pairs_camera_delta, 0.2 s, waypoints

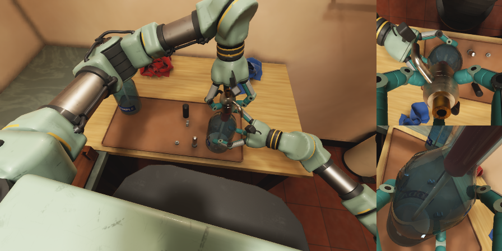R 134 2 643, -77 -24 60, 56 -71 43, 101, tips 0 -72 145, 46 26 147, -42 28 147. L 116 -65 525, 14 64 75, -86 45 -23, 39, tips 0 31 133, 23 -14 132, -22 -13 132. Base. Head 14 57. Camera 1470, 0 -54 -84

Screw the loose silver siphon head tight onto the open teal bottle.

R: position x=-1 y=+5 z=+4 rotation rx=-1.2 ry=-0.4 rz=+0.2 grip=-15 thumb thumb_x=+2 thumb_y=+39 thumb_z=+0 index index_x=-28 index_y=-29 index_z=-10 middle middle_x=+2 middle_y=-26 middle_z=-3 | L: position x=-1 y=-2 z=-2 rotation rx=-1.6 ry=-5.8 rz=-7.0 grip=-15 thumb thumb_x=+0 thumb_y=-17 thumb_z=-9 index index_x=-19 index_y=+14 index_z=-13 middle middle_x=+20 middle_y=+12 middle_z=-14 | base forward=+0 left=+0 turn_left=+0.0 | head pan=-0.1 tilt=-0.2
